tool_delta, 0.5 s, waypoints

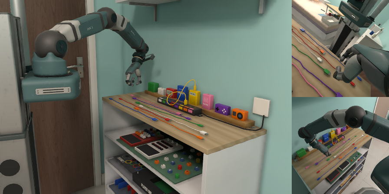R -60 279 1378, 17 97 -14, -73 3 -68, 10, tips 17 29 106, 18 65 108, 7 43 74. Base. Camera 376, 0 24 97, 100 -1 0

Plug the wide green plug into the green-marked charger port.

R484501559497497494501t500500500i500500500m500500500 B500500500
